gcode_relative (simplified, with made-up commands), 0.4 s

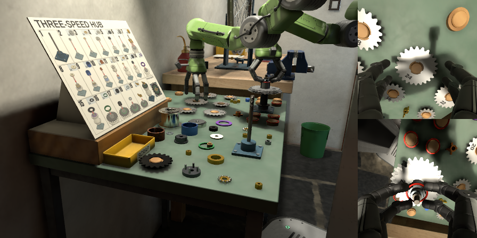R 258 -2 909, 0 0 -100, 78 63 0, 25, tips 18 -21 130, 18 19 130, -18 16 130, -18 -17 130. L 510 101 841, 0 0 -100, 86 -50 0, 106, tips 19 61 147, 18 -61 146, -18 -61 147, -18 61 146. Base. Camera -244 1046 1111, 64 -71 -30, -74 -67 1

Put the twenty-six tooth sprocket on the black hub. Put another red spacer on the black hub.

T1 G91 G1 X0.2 Y0.2 Z-9.2 A0.0 B0.0 C0.0 S9.5
T2 G91 G1 X0.0 Y0.0 Z0.0 A0.0 B0.0 C0.0 S107.0
